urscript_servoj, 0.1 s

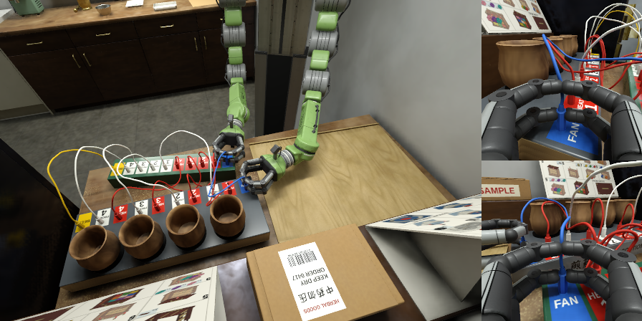R joints -19 2 8 86 -59 -15 155, 685 -40 962, 99 14 -1, 14 -99 1, 0, tips 18 -5 129, 18 6 130, -18 11 128, -18 -10 128. L joints 1 18 27 39 105 -49 6, 767 45 961, 76 -65 -6, -65 -76 -1, 0, tips 19 6 131, 18 -6 132, -18 -11 131, -18 11 130. Torso joints 717. Base. Camera 1165 185 1544, -63 -22 -75, -29 95 -4
servoj([-0.3337, 0.0267, 0.1354, 1.5024, -1.0232, -0.2559, 2.7062]) # right
rq_move(255) # right
set_thumb([0.018, -0.005, 0.129]) # right
set_index([0.018, 0.006, 0.130]) # right
set_middle([-0.018, 0.011, 0.128]) # right
set_ring([-0.018, -0.010, 0.128]) # right
servoj([0.0226, 0.3102, 0.4702, 0.6755, 1.8388, -0.8537, 0.1057]) # left
rq_move(255) # left
set_thumb([0.019, 0.006, 0.131]) # left
set_index([0.018, -0.006, 0.132]) # left
set_middle([-0.018, -0.011, 0.131]) # left
set_ring([-0.018, 0.011, 0.130]) # left
set_torso([0.717])
set_base([0.000, 0.000, 0.0000])

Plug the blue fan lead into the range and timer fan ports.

servoj([-0.3340, 0.0414, 0.1104, 1.5014, -1.0631, -0.2498, 2.7434]) # right
set_thumb([0.018, 0.017, 0.110]) # right
set_index([0.018, -0.028, 0.096]) # right
set_middle([-0.018, -0.022, 0.100]) # right
set_ring([-0.018, 0.022, 0.100]) # right
servoj([0.0273, 0.3094, 0.4674, 0.6751, 1.8411, -0.8597, 0.1029]) # left
rq_move(121) # left
set_thumb([0.019, 0.045, 0.146]) # left
set_index([0.018, -0.046, 0.147]) # left
set_middle([-0.018, -0.043, 0.146]) # left
set_ring([-0.018, 0.043, 0.146]) # left
set_base([0.000, 0.000, -0.0005])
